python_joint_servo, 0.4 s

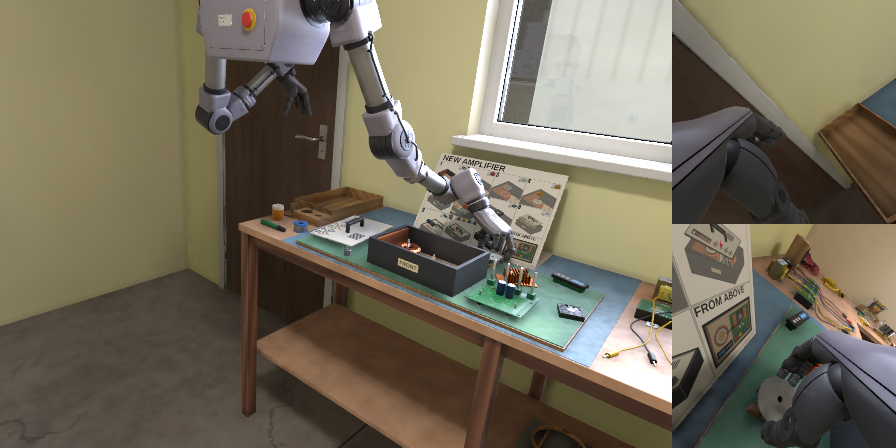R joints 18 11 44 -31 -64 101, 457 -492 42, 0 -1 -100, 0 -100 1, 50, tips 15 13 125, 23 78 126, 5 78 125, -12 41 61, -27 39 55. L joints 3 19 133 16 -97 13, 440 320 353, 0 0 -100, -100 0 0, 96, tips 15 12 123, 26 -105 124, 5 -106 125, -16 -106 122, -40 -102 103. Torso joints 656. Base. Camera -809 -943 536, 73 60 -32, 65 -75 7
right.servo_j([0.311, 0.195, 0.775, -0.533, -1.109, 1.759])
right.gripper.move(0.050)
right.move_thumb(0.015, 0.013, 0.125)
right.move_index(0.023, 0.078, 0.126)
right.move_middle(0.005, 0.078, 0.125)
right.move_ring(-0.012, 0.041, 0.061)
right.move_little(-0.027, 0.039, 0.055)
left.servo_j([0.048, 0.328, 2.314, 0.271, -1.689, 0.222])
left.gripper.move(0.096)
left.move_thumb(0.015, 0.012, 0.123)
left.move_index(0.026, -0.105, 0.124)
left.move_middle(0.005, -0.106, 0.125)
left.move_ring(-0.016, -0.106, 0.122)
left.move_little(-0.040, -0.102, 0.103)
torso.move(0.656)
base.move(0.000, 0.000, 0.000)

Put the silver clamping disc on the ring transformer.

right.servo_j([0.169, 0.215, 1.173, -0.459, -1.298, 1.578])
right.gripper.move(0.035)
right.move_thumb(0.015, 0.017, 0.124)
right.move_index(0.023, 0.075, 0.125)
right.move_middle(0.005, 0.077, 0.125)
right.move_ring(-0.011, 0.041, 0.061)
right.move_little(-0.027, 0.038, 0.056)
left.servo_j([0.047, 0.328, 2.314, 0.271, -1.688, 0.222])
